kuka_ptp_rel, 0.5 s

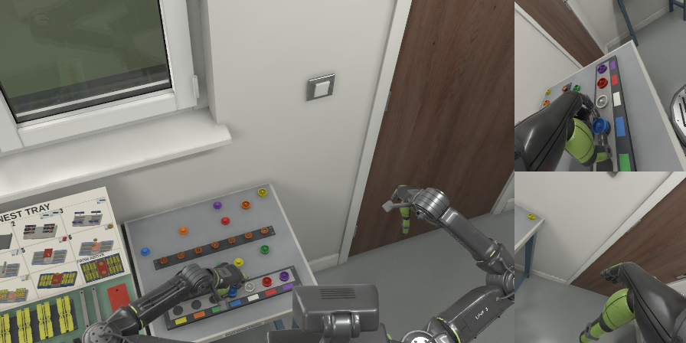R joints 97 63 -60 114 -101 98 -133, 451 -279 1039, 0 0 -100, 100 0 0, 96, tips 15 -12 123, 21 106 124, 4 106 125, -13 107 122, -28 104 102. L joints 110 79 -121 132 88 -41 -4, 355 214 818, 1 -2 -100, -57 82 -3, 14, tips 17 -26 106, 18 -66 108, 7 -44 66, -10 -41 60, -21 -40 54. Torso joints 292. Base. Camera -444 207 2406, 62 -5 -78, -8 -100 0

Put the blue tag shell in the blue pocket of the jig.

L: PTP_REL {A1 -1.25, A2 0.24, A3 -0.58, A4 -0.12, A5 -1.27, A6 1.13, A7 -0.22}
L: GRIP(11.0)
